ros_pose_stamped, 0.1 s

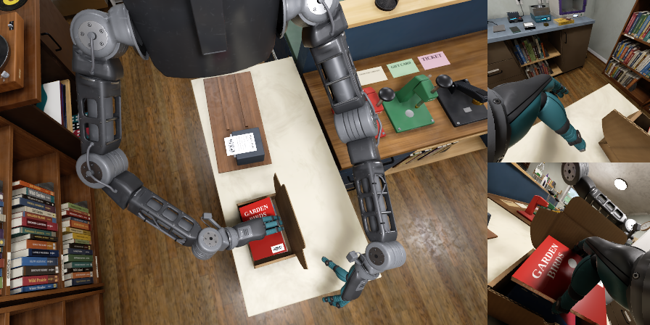R 479 51 121, -4 38 -93, -9 92 38, 96, tips 15 -13 122, 21 112 120, 4 112 121, -13 112 119. L 675 214 135, -27 -46 -84, -96 17 21, 96, tips 15 12 123, 21 -106 124, 4 -106 125, -13 -107 122. Camera 583 -8 1065, -34 4 -94, 18 98 -2
right_pose: {position: {x: 0.4788, y: 0.0510, z: 0.1209}, orientation: {x: 0.051, y: -0.980, z: -0.192, w: 0.012}}
right_gripper: {position: 0.0960}
right_thumb: {thumb_x: 0.0148, thumb_y: -0.0127, thumb_z: 0.1218}
right_index: {index_x: 0.0214, index_y: 0.1122, index_z: 0.1197}
right_middle: {middle_x: 0.0042, middle_y: 0.1122, middle_z: 0.1205}
right_ring: {ring_x: -0.0127, ring_y: 0.1123, ring_z: 0.1192}
left_pose: {position: {x: 0.6750, y: 0.2139, z: 0.1354}, orientation: {x: 0.639, y: -0.717, z: 0.087, w: 0.265}}
left_gripper: {position: 0.0960}
left_thumb: {thumb_x: 0.0150, thumb_y: 0.0120, thumb_z: 0.1231}
left_index: {index_x: 0.0211, index_y: -0.1057, index_z: 0.1242}
left_middle: {middle_x: 0.0040, middle_y: -0.1062, middle_z: 0.1253}
left_ring: {ring_x: -0.0125, ring_y: -0.1069, ring_z: 0.1215}

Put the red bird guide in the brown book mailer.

right_pose: {position: {x: 0.4816, y: 0.0514, z: 0.1203}, orientation: {x: 0.054, y: -0.980, z: -0.191, w: 0.009}}
right_gripper: {position: 0.0950}
right_thumb: {thumb_x: 0.0137, thumb_y: 0.0142, thumb_z: 0.1248}
right_index: {index_x: 0.0211, index_y: 0.0924, index_z: 0.1247}
right_middle: {middle_x: 0.0044, middle_y: 0.1044, middle_z: 0.1217}
right_ring: {ring_x: -0.0119, ring_y: 0.1065, ring_z: 0.1209}
left_pose: {position: {x: 0.6748, y: 0.2140, z: 0.1346}, orientation: {x: 0.638, y: -0.717, z: 0.087, w: 0.267}}
